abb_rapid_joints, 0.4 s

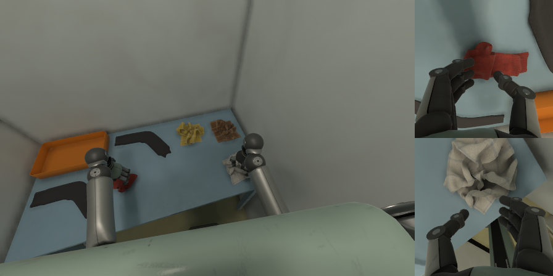R joints -6 5 -7 111 18 -105 115, 423 -234 905, 2 1 -100, -57 -82 -1, 57, tips 0 -38 145, 23 37 147, 0 37 147, -23 37 147. L joints 4 6 14 93 3 -96 -111, 472 396 866, 0 9 -100, 6 99 9, 35, tips 0 27 145, 23 -26 146, 0 -26 146, -23 -26 146. Torso joints 909. Base. Head -9 54. Camera 125 -10 1625, 57 -9 -81, -15 -99 0
T_ROB_R: MoveAbsJ [-5.7,4.8,-6.7,111.2,17.6,-104.5,115.0], vmax, fine, tool0;
T_ROB_R: g_MoveTo 57.0;
T_ROB_R: Set_thumb [0.0,-38.0,144.9];
T_ROB_R: Set_index [23.0,36.5,146.6];
T_ROB_R: Set_middle [0.0,36.7,146.7];
T_ROB_R: Set_ring [-23.0,36.6,146.7];
T_ROB_L: MoveAbsJ [3.6,6.4,14.2,92.7,2.9,-96.1,-110.8], vmax, fine, tool0;
T_ROB_L: g_MoveTo 35.3;
T_ROB_L: Set_thumb [0.0,27.4,145.1];
T_ROB_L: Set_index [23.0,-25.8,146.4];
T_ROB_L: Set_middle [0.0,-25.6,146.2];
T_ROB_L: Set_ring [-23.0,-25.9,146.5];
Set_torso [908.6];
Set_base [0.0,0.0,0.0];
Set_head [-8.7,54.3];

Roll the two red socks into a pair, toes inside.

T_ROB_R: g_MoveTo 57.3;
T_ROB_R: Set_index [23.0,36.8,146.6];
T_ROB_R: Set_middle [0.0,36.3,146.7];
T_ROB_R: Set_ring [-23.0,36.2,146.8];
T_ROB_L: MoveAbsJ [0.1,12.6,0.9,95.2,2.2,-91.9,-105.5], vmax, fine, tool0;
T_ROB_L: g_MoveTo 45.8;
T_ROB_L: Set_thumb [0.0,32.2,145.0];
T_ROB_L: Set_index [23.0,-31.1,146.4];
T_ROB_L: Set_middle [0.0,-31.1,146.1];
T_ROB_L: Set_ring [-23.0,-30.6,146.4];
Set_base [0.0,-0.1,0.0];
